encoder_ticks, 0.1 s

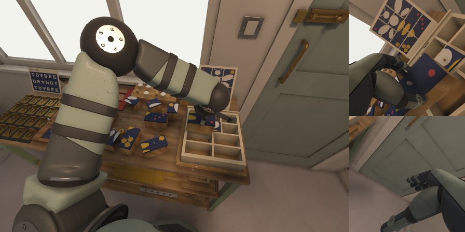R joints 153 -12 -61 124 -57 -9 -17, 430 -357 262, 0 0 -100, 100 0 0, 81, tips 13 -10 103, 18 89 104, 3 90 105, -11 90 102. L joints 132 9 52 108 65 4 17, 524 101 174, 1 6 -100, -96 -27 -2, 49, tips 13 -9 105, 20 -70 105, 5 -70 105, -9 -36 47. Torso joints 700. Base. Head 26 49. Camera 125 33 630, 59 29 -75, 44 -90 0
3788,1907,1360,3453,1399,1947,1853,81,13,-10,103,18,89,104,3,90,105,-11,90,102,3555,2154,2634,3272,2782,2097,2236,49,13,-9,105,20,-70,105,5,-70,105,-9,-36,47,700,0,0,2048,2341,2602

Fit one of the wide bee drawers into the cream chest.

3788,1908,1359,3453,1398,1946,1853,81,13,-10,103,18,89,104,3,90,105,-11,90,102,3532,2035,2662,3166,2800,2050,2263,34,13,-25,103,19,-62,104,5,-63,104,-9,-36,48,700,0,0,2048,2341,2602
